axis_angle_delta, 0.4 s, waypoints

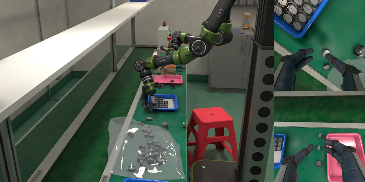R 469 -353 152, 52 7 -85, 14 -99 0, 26, tips 0 -22 145, 12 21 147, -12 21 147. L 496 148 62, 2 0 -100, -64 77 -1, 31, tips 0 25 145, 12 -24 146, -12 -24 146. Base. Camera 304 1668 749, 16 -92 -36, -99 -16 -2

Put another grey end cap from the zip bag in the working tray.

right position: 0.0 0.0 0.0; gripper: 2.6; thumb: 0.0 0.0 0.0; index: 0.0 0.0 0.0; middle: 0.0 0.0 0.0
left position: -0.7 -0.1 0.1; rotation: -0.04 0.01 -1.00 16.0; gripper: 3.2; thumb: 0.0 0.0 0.1; index: 0.0 -0.1 0.1; middle: 0.0 -0.1 0.1
base: 0.0 0.0 0.0
